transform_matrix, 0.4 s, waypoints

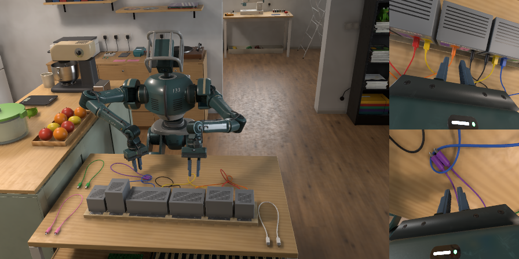R 443 -115 38, -2 2 -100, 68 -73 -2, 16. L 626 196 129, 48 -1 -88, -2 -100 0, 25. Base. Camera 1986 354 1020, -89 -10 -44, -9 100 -4
right matrix: 0.735 0.678 -0.016 0.443 0.679 -0.734 0.017 -0.115 0.000 -0.023 -1.000 0.038; gripper: 0.016
left matrix: 0.878 -0.024 0.478 0.626 -0.020 -1.000 -0.014 0.196 0.478 0.003 -0.878 0.129; gripper: 0.025
base: 0.000 0.000 0.000

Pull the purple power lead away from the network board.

right matrix: 0.734 0.679 -0.013 0.443 0.679 -0.734 0.018 -0.116 0.003 -0.022 -1.000 0.010
